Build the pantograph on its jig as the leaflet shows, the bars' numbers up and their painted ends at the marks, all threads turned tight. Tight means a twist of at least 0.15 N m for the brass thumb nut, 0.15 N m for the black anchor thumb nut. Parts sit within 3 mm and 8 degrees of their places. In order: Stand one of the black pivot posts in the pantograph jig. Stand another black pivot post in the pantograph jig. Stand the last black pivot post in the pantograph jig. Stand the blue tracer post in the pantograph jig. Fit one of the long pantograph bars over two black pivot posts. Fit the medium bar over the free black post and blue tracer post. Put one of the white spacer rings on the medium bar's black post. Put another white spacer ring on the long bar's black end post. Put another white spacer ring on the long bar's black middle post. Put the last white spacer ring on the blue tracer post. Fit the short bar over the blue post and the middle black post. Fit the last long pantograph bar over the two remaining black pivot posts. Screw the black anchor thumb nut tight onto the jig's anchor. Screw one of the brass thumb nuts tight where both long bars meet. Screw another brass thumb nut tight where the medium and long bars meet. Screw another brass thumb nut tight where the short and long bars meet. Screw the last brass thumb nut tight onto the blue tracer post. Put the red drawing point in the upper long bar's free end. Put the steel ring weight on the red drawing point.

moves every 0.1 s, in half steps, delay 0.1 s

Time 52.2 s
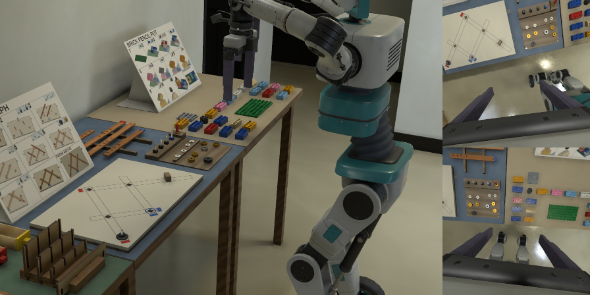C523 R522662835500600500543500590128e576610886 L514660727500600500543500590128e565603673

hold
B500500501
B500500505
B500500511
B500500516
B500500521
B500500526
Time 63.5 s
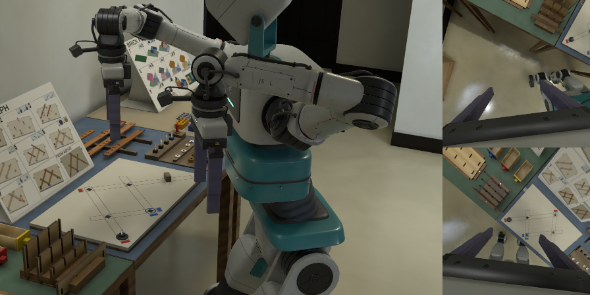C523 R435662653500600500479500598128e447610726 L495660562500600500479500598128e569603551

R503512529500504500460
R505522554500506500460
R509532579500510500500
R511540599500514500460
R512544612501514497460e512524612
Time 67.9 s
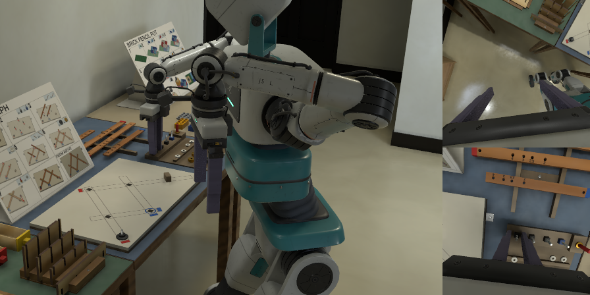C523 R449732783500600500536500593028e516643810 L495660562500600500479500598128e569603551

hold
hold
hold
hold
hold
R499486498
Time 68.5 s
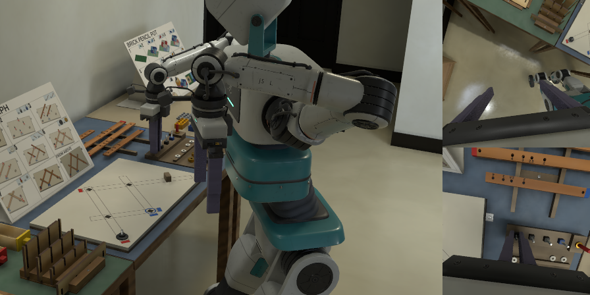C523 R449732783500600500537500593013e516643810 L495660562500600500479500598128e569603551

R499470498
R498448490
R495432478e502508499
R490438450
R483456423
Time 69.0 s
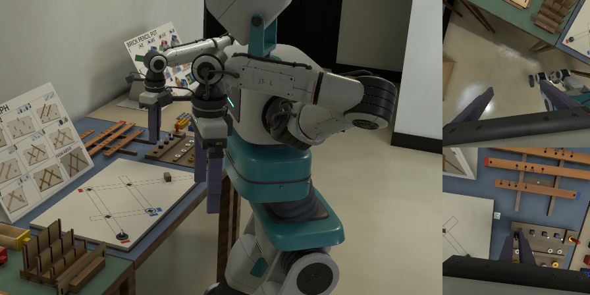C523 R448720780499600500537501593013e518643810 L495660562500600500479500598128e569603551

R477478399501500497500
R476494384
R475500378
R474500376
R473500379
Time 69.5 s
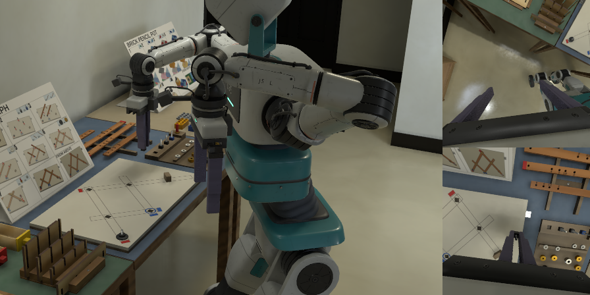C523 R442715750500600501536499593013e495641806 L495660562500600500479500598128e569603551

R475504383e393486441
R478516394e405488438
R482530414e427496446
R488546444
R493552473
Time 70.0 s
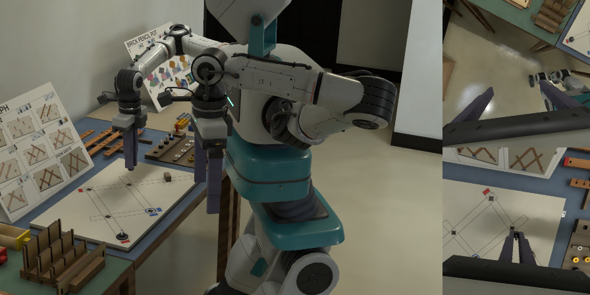C523 R436720722500600501536499593013e467638790 L495660562500600500479500598128e569603551

R496544491
R499528498
R500514500
R500504500
hold
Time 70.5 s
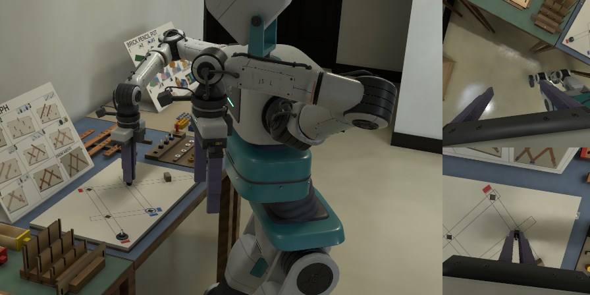C523 R435729720500600500537500593013e463641787 L495660562500600500479500598128e569603551

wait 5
R499502503
hold
R499504503
R500506500
R500508500
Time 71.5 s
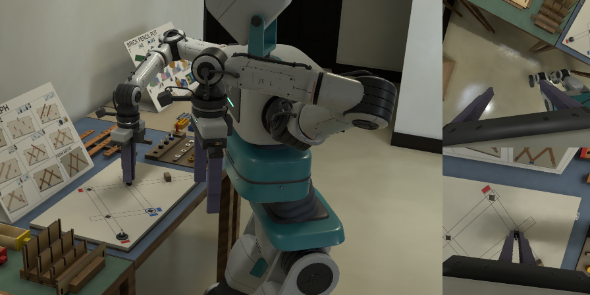C523 R435729720500600500537500593013e463642787 L495660562500600500479500598128e569603551

R500508500
R500508500
R500508500
R500508500
R500506500
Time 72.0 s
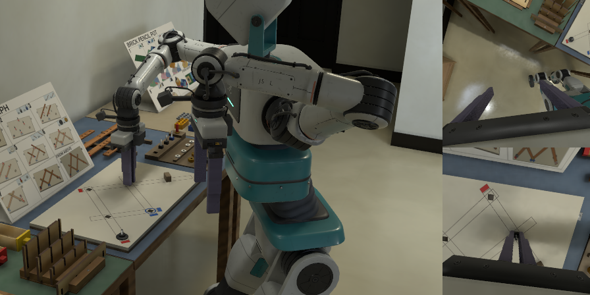C523 R435731720500600500536500593013e463642787 L495660562500600500479500598128e569603551

hold
hold
R500500500500500500515
hold
hold
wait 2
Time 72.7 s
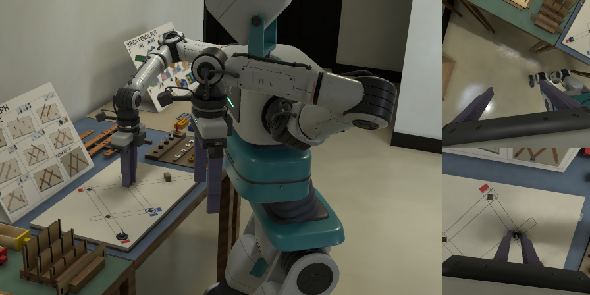C523 R435732720500600500537500593028e463643787 L495660562500600500479500598128e569603551

hold
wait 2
R500488500
R500472500
R502450504
R504432514
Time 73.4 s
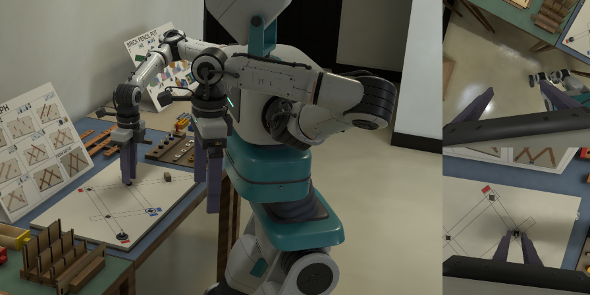C523 R435728720500600500537500593028e463642787 L495660562500600500479500598128e569603551

R508434536
R515450561
R522472588
R527490606
R528498614
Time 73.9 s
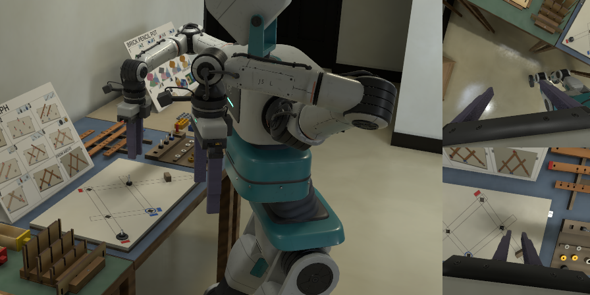C523 R439715736500600500537500593028e477639798 L495660562500600500479500598128e569603551

R527500617
R527502617
R530502618
R529500616e599518513
R528500614e587518505
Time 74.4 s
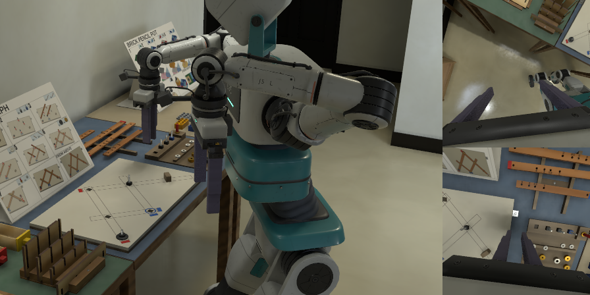C523 R447715772500600499537501593028e513643809 L495660562500600500479500598128e569604551

R523504603e572516500
R520508589
R516524565
R511536541
R504534520
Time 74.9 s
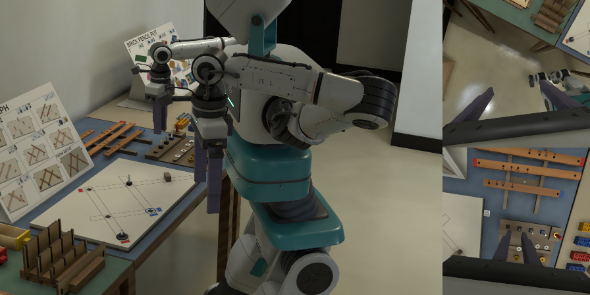C523 R452718792500600500536500593028e525645809 L495660562500600500479500598128e569603551

R500524506
hold
hold
R499500498
hold
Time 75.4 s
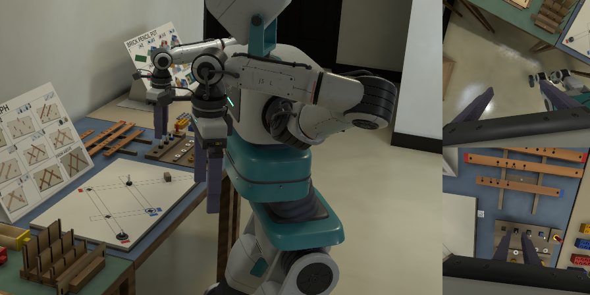C523 R453722793500600500537500593028e525645809 L495660562500600500479500598128e569603551

hold
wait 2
R500510500
R500522500
R500532500
R500538500
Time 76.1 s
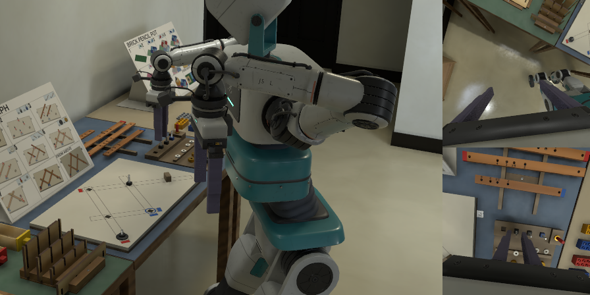C523 R453725793500600500536500593028e525644809 L495660562500600500479500598128e569603551

R500532500
R500520500
R500508500
R500502500
hold
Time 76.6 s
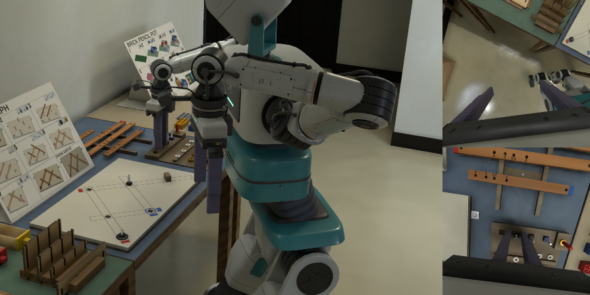C523 R453732793500600500536500593028e523644809 L495660562500600500479500598128e569603551

R500500500500500500472
hold
hold
hold
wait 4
R500486500e506506500
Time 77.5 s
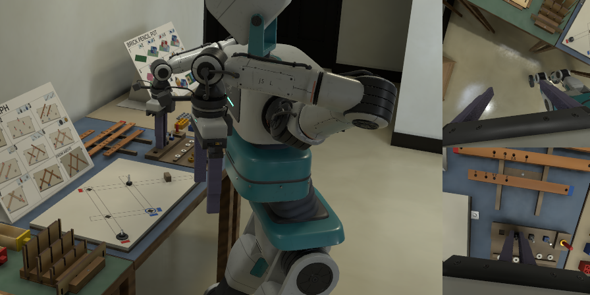C523 R453732793500600500536500593013e523644809 L495660562500600500479500598128e569603551

R499470498e508510499
R494446492
R487430479
R475440452
R460458426
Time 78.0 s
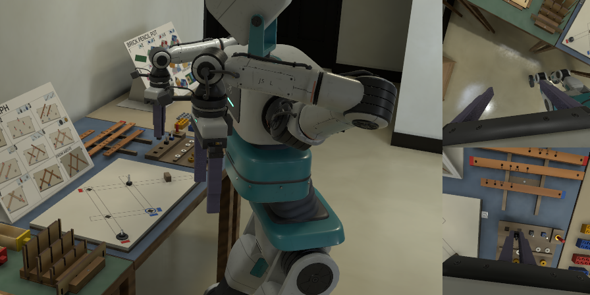C523 R451719790499600500537500593013e524645809 L495659562500600500479500598128e569603551

R445480406
R440494393
R440500388
R439500389
R439500389
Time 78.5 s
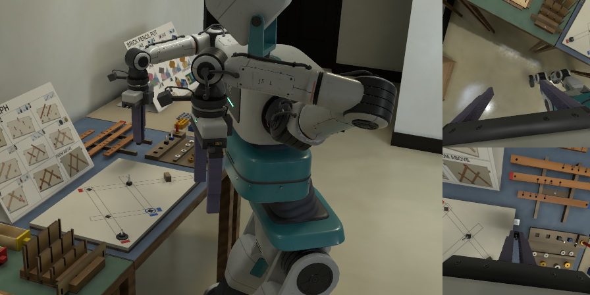C523 R436715762501600501537499593013e499641807 L495660562500600500479500598128e569603551

R438500387e389482447
R438500387e394480438
R439498389e401482429
R439500389
R439502391
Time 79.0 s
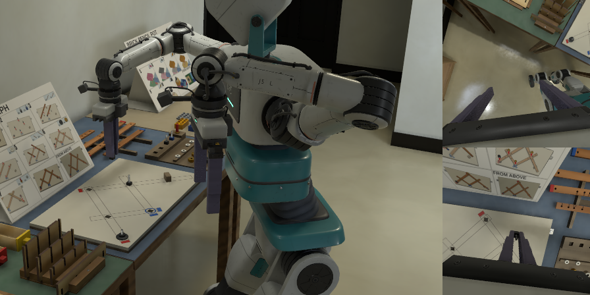C523 R417715729501600501537499593013e463636786 L495660562500600500479500598128e569603551

R447514403
R456530421
R469546448
R483554475
R494546492
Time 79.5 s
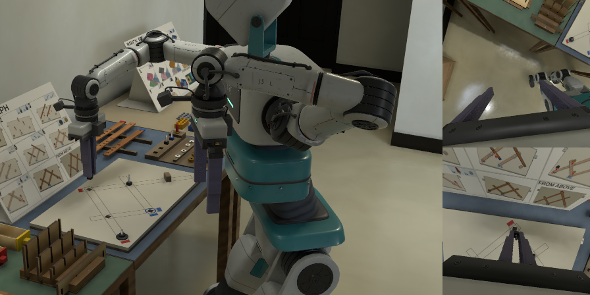C523 R407723710501600501537499593013e450639770 L495660562500600500479500598128e569603551

R499530498
hold
R500504500
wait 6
R501502502
R501502502502500499500
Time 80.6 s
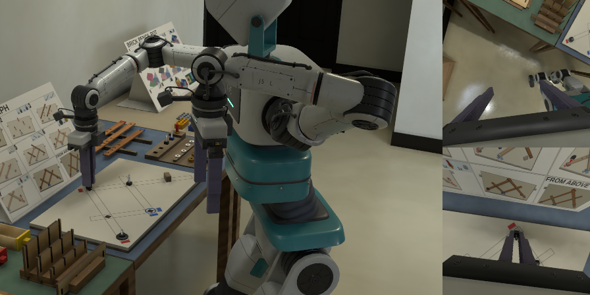C523 R407728710500600500536500593013e450642769 L495660562500600500479500598128e569603551

R500504500
R500506500
R500508500
R500508500
R500508500
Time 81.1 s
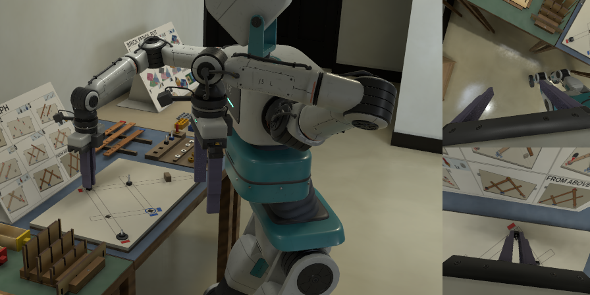C523 R407730710500600501537499593013e449643768 L495660562500600500479500598128e569603551

R500508500
R500508500e499496498
R500506500
hold
R500502500
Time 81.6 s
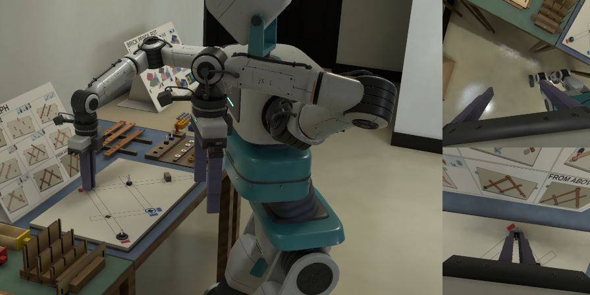C523 R407732710500600501537499593013e449643768 L495660562500600500479500598128e569603551

hold
hold
R500500500500500500515
hold
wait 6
R500488500
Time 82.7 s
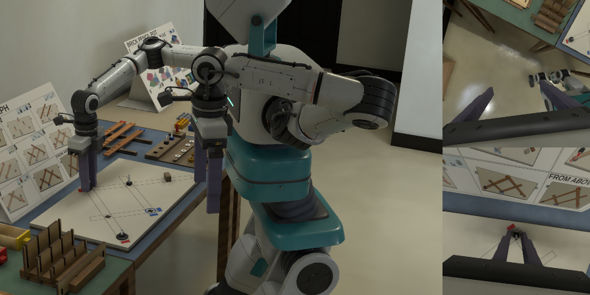C523 R407732710500600501536499593028e449643768 L495660562500600500479500598128e569603551

R500472500
R502446506
R508430514
R520436537
R532452560
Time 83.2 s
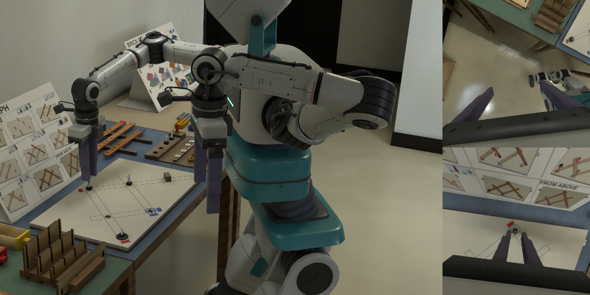C523 R408721711500600501536499593028e451639771 L495660562500600500479500598128e569603551

R544474586
R554492599e575494586
R558500608e585500584
R558500608499500498500e593510578
R558502608e601512571
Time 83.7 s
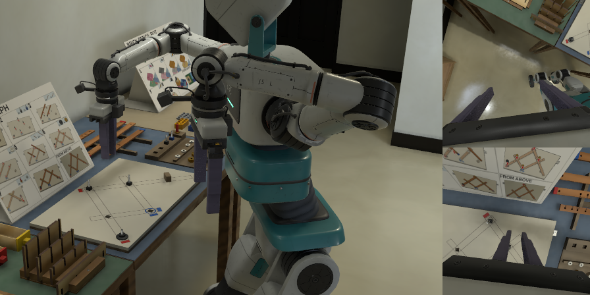C523 R420714735500600500536500593028e468637791 L495660562500600500479500598128e569603551

R558502608
R558500608
R558500608
R558500608
R558500608
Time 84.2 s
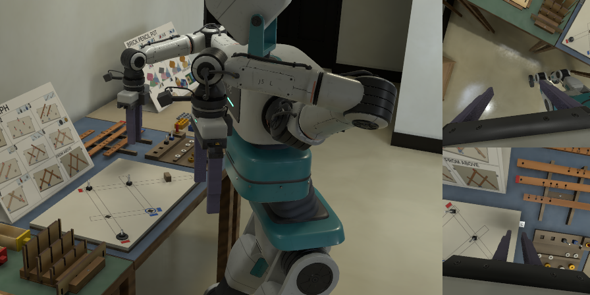C523 R436715764500600500536500593028e498641807 L495660562500600500479500598128e569603551

R558502608e599522509
R555502605
R552502598
R546506585
R534522562
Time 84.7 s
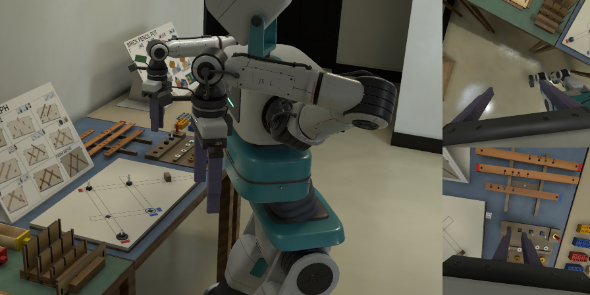C523 R451715793500600500536500593028e525645809 L495660562500600500479500598128e569603551

R521536541
R509534522e510508498
R502522506e502508499
R500510500
R500504500
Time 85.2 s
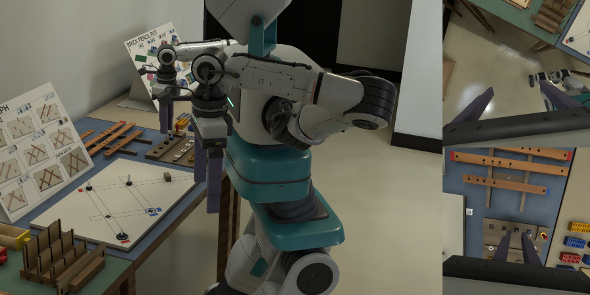C523 R456722803500600500536500593028e531647808 L495660562500600500479500598128e569603551

hold
hold
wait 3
R500510500
R500522500
R500534500
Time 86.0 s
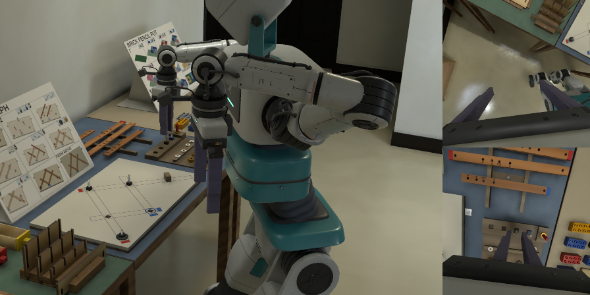C523 R456723803500600500536500593028e531646808 L495660562500600500479500598128e569603551

R500538500
R500532500
R500522500
hold
hold
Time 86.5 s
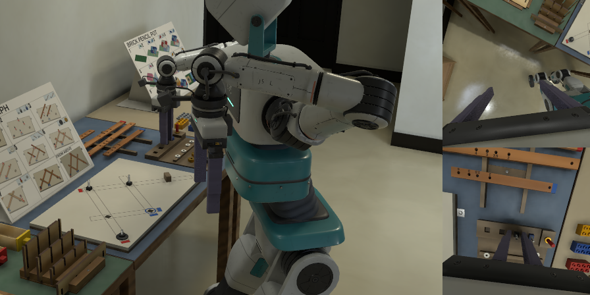C523 R456731803501600500536499593028e529646809 L495660562500600500479500598128e569603551

hold
R500500500498500501472
hold
hold
hold
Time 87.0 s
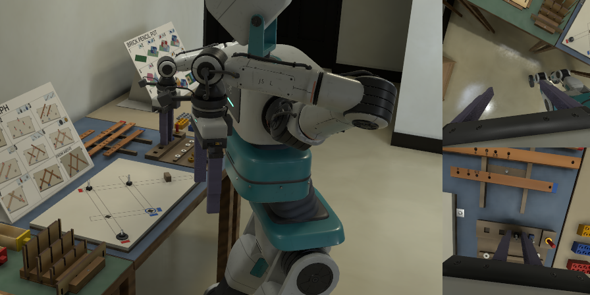C523 R456732803500600500536500593018e529646809 L495660562500600500479500598128e569603551

hold
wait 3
R500486500
R499470498
R498446490e508504499
R494430476e502506499
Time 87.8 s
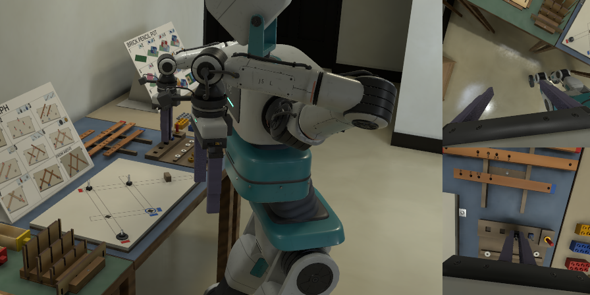C523 R456728803500600500536500593013e530646809 L495660562500600500479500598128e569603551

R488438446e486504502
R483458418
R476480395
R472494382
R472500375
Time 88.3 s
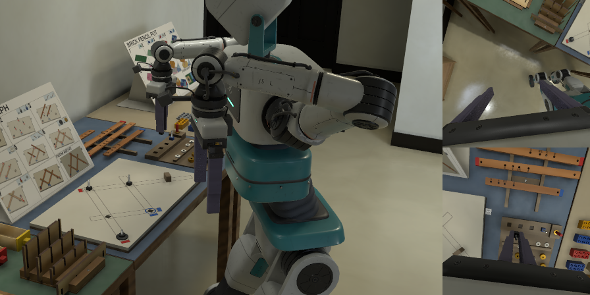C523 R453715786500600500537500593013e524645809 L495660562500600500479500598128e569603551

R474500374
R474500376
R472500375
R472500375
R472500375e376478448 Le500500500
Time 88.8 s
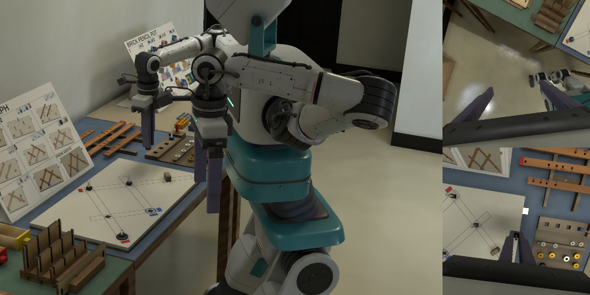C523 R445715752500600500536500593013e496641806 L495660562500600500479500598128e569603551

R472500375
R471498378
R473500377
R472500375
R472500375e416488392
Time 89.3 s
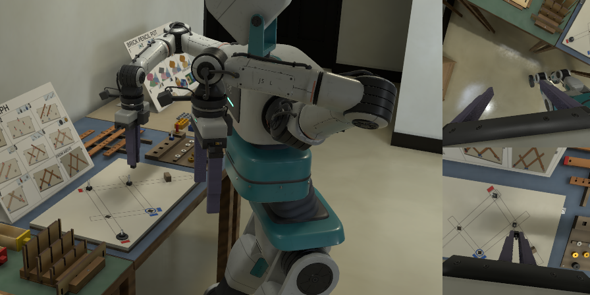C523 R438715718501600500536499593013e463636787 L495660562500600500479500598128e569603551

R472500375
R471498378
R471502380
R475514393
R478530412499500503500
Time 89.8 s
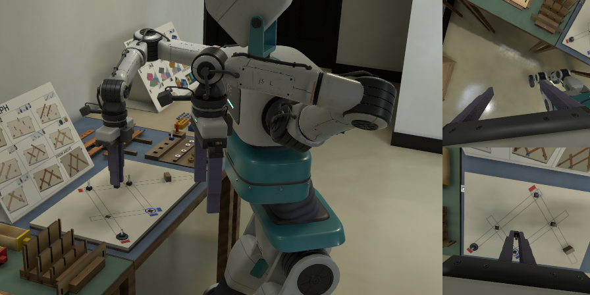C523 R430715684501600500536499593013e444635756 L495659562500600500479500598128e569604551

R484546442e486520436
R490554472
R494544492
R497530499
R498514501
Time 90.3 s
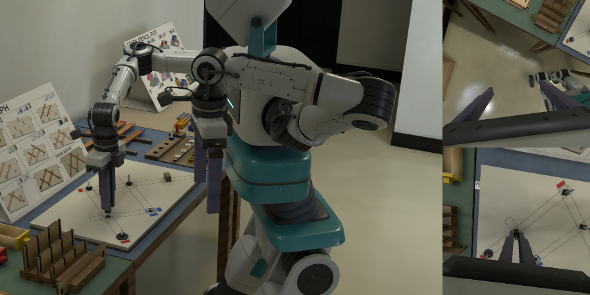C523 R427726670500600500537500593013e441641741 L495660562500600500479500598128e569604551

hold
hold
hold
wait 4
R500502500502500499500
hold
